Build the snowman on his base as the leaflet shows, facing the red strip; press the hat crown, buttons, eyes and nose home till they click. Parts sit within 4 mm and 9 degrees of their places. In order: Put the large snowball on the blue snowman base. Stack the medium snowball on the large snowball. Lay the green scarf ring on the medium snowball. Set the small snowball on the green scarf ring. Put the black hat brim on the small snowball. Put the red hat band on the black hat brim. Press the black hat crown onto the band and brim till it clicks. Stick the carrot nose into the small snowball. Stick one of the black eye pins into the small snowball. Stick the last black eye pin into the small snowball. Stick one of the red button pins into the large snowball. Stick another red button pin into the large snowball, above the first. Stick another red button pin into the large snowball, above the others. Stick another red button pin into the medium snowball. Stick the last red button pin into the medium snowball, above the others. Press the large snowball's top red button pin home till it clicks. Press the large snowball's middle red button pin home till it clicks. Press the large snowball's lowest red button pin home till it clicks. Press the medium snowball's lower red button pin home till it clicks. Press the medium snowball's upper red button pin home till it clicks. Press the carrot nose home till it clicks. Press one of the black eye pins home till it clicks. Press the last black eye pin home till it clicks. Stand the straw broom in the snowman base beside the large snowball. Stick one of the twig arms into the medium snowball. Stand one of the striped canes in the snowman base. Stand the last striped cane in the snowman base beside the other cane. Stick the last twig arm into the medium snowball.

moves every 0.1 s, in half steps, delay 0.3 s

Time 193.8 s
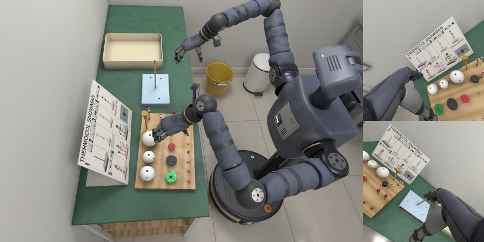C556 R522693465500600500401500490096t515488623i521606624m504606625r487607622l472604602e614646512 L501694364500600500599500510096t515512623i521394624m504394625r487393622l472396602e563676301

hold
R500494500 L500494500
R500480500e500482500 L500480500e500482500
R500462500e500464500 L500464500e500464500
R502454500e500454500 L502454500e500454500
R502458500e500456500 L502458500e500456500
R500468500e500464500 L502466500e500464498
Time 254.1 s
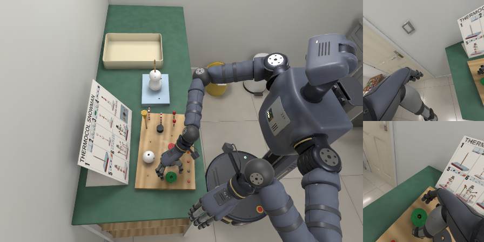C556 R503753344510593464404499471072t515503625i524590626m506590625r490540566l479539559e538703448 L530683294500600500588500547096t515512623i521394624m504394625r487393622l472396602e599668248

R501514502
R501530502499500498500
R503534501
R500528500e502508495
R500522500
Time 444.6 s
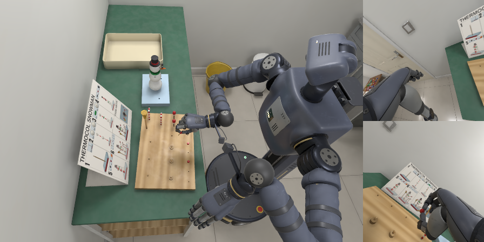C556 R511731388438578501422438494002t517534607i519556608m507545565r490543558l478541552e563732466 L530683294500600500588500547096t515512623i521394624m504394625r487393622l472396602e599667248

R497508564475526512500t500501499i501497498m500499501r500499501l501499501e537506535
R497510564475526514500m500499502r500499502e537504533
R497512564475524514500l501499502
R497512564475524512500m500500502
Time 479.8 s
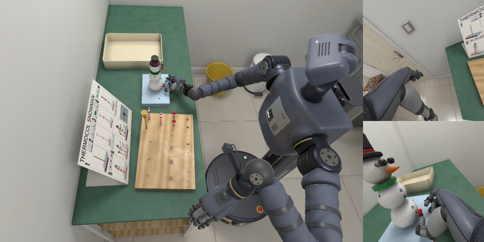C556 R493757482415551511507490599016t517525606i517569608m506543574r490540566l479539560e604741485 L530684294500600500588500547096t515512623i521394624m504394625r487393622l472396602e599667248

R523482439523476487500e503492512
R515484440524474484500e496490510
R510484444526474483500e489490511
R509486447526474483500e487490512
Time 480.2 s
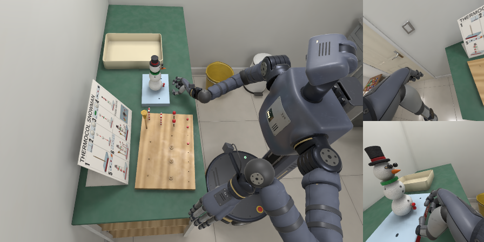C556 R503754472417555508497481598016t517525606i517569608m506543574r490540566l479539560e610740487 L530683294500600500588500547096t515512623i521394624m504394625r487393622l472396602e599668248

R510488449524474484500e486490512
R507488452524474484500
R507488452524474484500
R505488453525474486500
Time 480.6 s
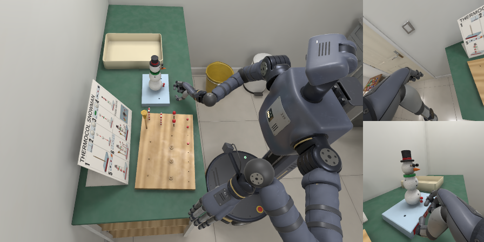C556 R506751460423564504476465590016t517525606i517569608m506543574r490540566l479539560e608738490 L530683294500600500588500547096t515512623i521394624m504394625r487393622l472396602e599668248

R506490455525474486500
R504490455524474484500
R506490455524474484500e473490507
R506492455524474484500
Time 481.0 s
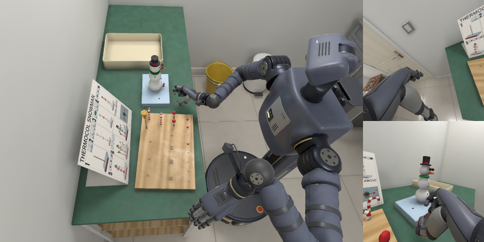C556 R508749450430572503455453576016t517525606i517569608m506543574r490540566l479539560e605736491 L530683294500600500588500547096t515512623i521394624m504394625r487393622l472396602e599668248

R504492457526474483500
R504492455524474484500
R504492455524474484500
R506494455524474484500
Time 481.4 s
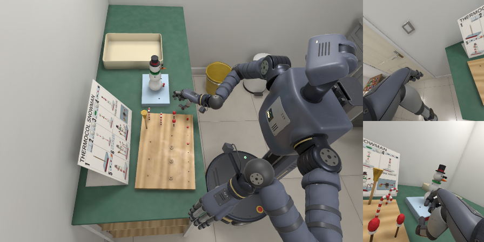C556 R509748441439579504436448557016t517525606i517569608m506543574r490540566l479539560e600735492 L530684294500600500588500547096t515512623i521394624m504394625r487393622l472396602e599668248

R506494455524474484500
R506494455524474484500e463494489
R506494455524474484500
R505496453524474484500
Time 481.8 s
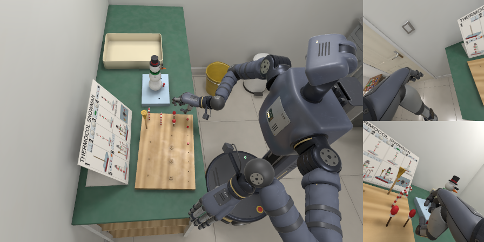C556 R510746431447585508422448534016t517525606i517569608m506543574r490540566l479539560e593734490 L530683294500600500588500547096t515512623i521394624m504394625r487393622l472396602e599668248

R505498453526474483500
R507498452526474483500
R508500449524474484500
R508500449524474484500
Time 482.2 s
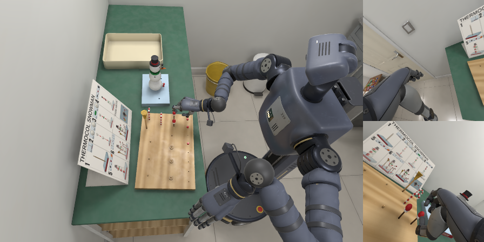C556 R512746421455588515412454508016t517525606i517569608m506543574r490540566l479539560e586734486 L530683294500600500588500547096t515512623i521394624m504394625r487393622l472396602e599667248

R509502447524474484500e455498462
R510504444524474484500e456496459
R514510443524476484500e460500454
R517516441524476484500
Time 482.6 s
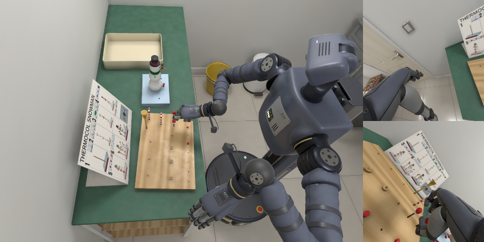C556 R514746411462589524408466483016t517525606i517569608m506543574r490540566l479539560e577735479 L530683294500600500588500547096t515512623i521394624m504394625r487393622l472396602e599667248

R522526442522476485500
R529540443518478486500
R532548455513486490500
R529544476507494495500
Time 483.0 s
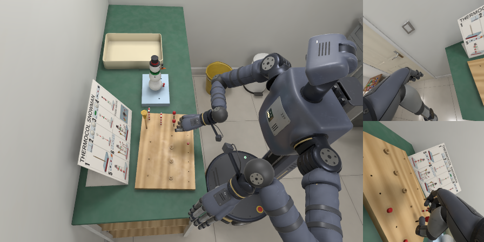C556 R517749399467588534410481462016t517525606i517569608m506543574r490540566l479539560e569735470 L530684294500600500588500547096t515512623i521394624m504394625r487393622l472396602e599667248

R520532492
hold
hold
hold
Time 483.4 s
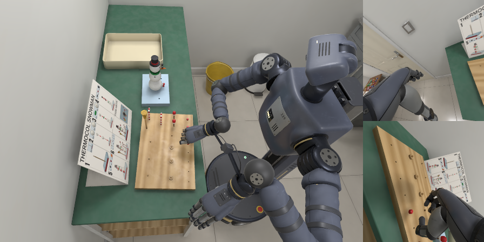C556 R523758391470587539412491453016t517525606i517569608m506543574r490540566l479539560e568738462 L530684294500600500588500547096t515512623i521394624m504394625r487393622l472396602e599667248

R499500498
hold
hold
hold
R500514500
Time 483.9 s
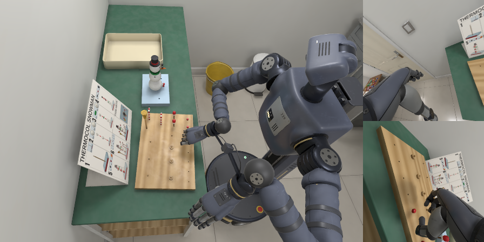C556 R524759391470587538412490453016t517525606i517569608m506543574r490540566l479539560e569738462 L530684294500600500588500547096t515512623i521394624m504394625r487393622l472396602e599667248

R499526498
R500530500
R500524500e505500507
R500520500e502500506
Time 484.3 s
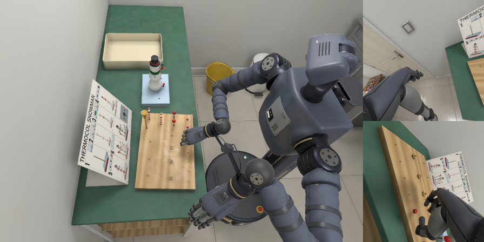C556 R524761391470587538412490453016t517525606i517569608m506543574r490540566l479539560e570739462 L530683294500600500588500547096t515512623i521394624m504394625r487393622l472396602e599667248

R500516500e501500504
hold
hold
Rt502499501
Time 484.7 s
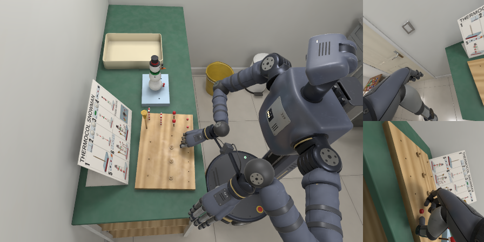C556 R524766391470587538412490453016t516525606i517569608m506543574r490540566l479539560e571739463 L530684294500600500588500547096t515512623i521394624m504394625r487393622l472396602e600667248

Rt502504501i500495500
hold
Ri500495500
Rt502503500i501495500
Ri501495500
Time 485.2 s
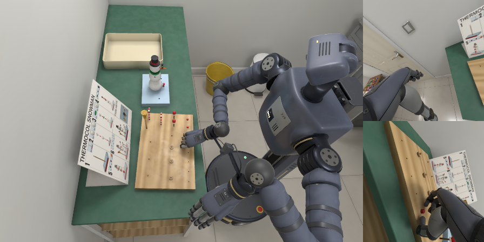C556 R524766391470587538412490453014t515526606i517566608m506543574r490540566l479539560e571739463 L530683294500600500588500547096t515512623i521394624m504394625r487393622l472396602e600667248

Rt502502500i501495500
Rt501503501i500495500
Rt501504501i500495500
Rt501504501i500495500
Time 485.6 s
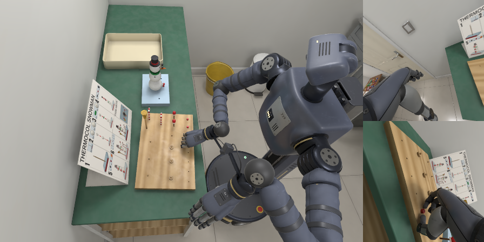C556 R524766391470587538412490453008t516529606i518560608m506543574r490540566l479539560e571739463 L530683294500600500588500547096t515512623i521394624m504394625r487393622l472396602e599667248

Rt502504500i500500499
Rt502501499i501498499
Rt502503498i501496497m500500497r500500498l500500498
Rt502502499i501495498r500500497
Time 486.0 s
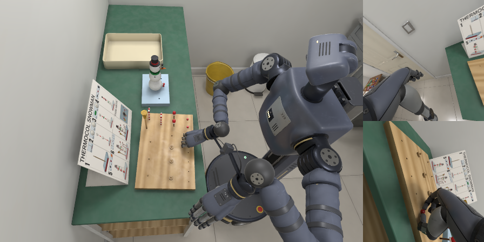C556 R524766391470587538412490453003t516532606i518556608m506543574r490540566l479539560e571739463 L530683294500600500588500547096t515512623i521394624m504394625r487393622l472396602e600667248

R500504500m500500497r500500497l501500497
Rm500500497r500500497
Rt501502499m500500497r500500497l501501497
hold
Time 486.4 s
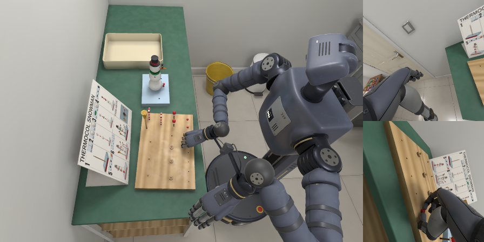C556 R524766391470587538412490453001t517534606i519556608m507543572r490540564l479539558e571739463 L530683294500600500588500547096t515512623i521394624m504394625r487393622l472396602e599667248

R500498500m500500497r500500497l500500498
R500488500m500500497r500501498l500500498
R500478500t500501499m500500497l500501498
R500474500t500500499i500497499m500501499l500501499
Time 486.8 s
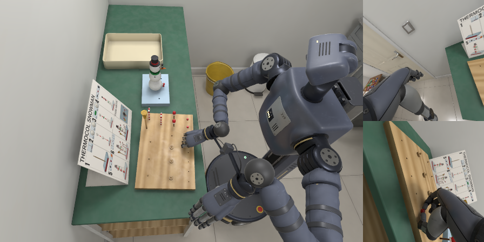C556 R524766391470587538412490453001t517534606i519556608m507543569r490540561l479540555e571739463 L530683294500600500588500547096t515512623i521394624m504394625r487393622l472396602e599667248

R493470503m500501501r499501500l500501501
R481464506498500501500r499501501
R470458512493506505500l500500501
R463452526485516510500
